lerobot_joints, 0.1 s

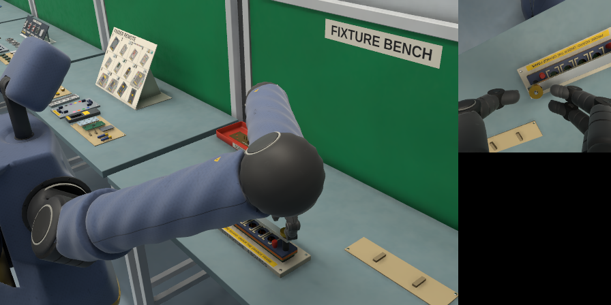R joints 142 52 -127 130 -76 26 91, 570 -316 121, 1 0 -100, 35 94 1, 50, tips 0 -37 160, 15 36 162, -15 36 162. Torso joints 466. Base. Camera -38 -1177 927, 41 77 -49, 87 -50 -5
{"j1.pos": 142.0, "j2.pos": 52.4, "j3.pos": -127.2, "j4.pos": 130.0, "j5.pos": -76.1, "j6.pos": 26.0, "j7.pos": 91.1, "grip.pos": 33, "thumb_x.pos": 0.0, "thumb_y.pos": -36.9, "thumb_z.pos": 159.6, "index_x.pos": 15.2, "index_y.pos": 35.6, "index_z.pos": 161.7, "middle_x.pos": -15.2, "middle_y.pos": 35.6, "middle_z.pos": 161.6, "t1.pos": 466.3, "forward.pos": 0.0, "left.pos": 0.0, "turn_left.pos": 0.0}

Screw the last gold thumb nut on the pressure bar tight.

{"j1.pos": 144.9, "j2.pos": 52.1, "j3.pos": -127.5, "j4.pos": 130.0, "j5.pos": -76.9, "j6.pos": 28.7, "j7.pos": 72.1, "grip.pos": 33, "thumb_x.pos": 0.0, "thumb_y.pos": -37.2, "thumb_z.pos": 159.6, "index_x.pos": 15.2, "index_y.pos": 36.1, "index_z.pos": 161.5, "middle_x.pos": -15.2, "middle_y.pos": 36.2, "middle_z.pos": 161.6, "t1.pos": 465.2, "forward.pos": 0.0, "left.pos": 0.0, "turn_left.pos": 0.0}
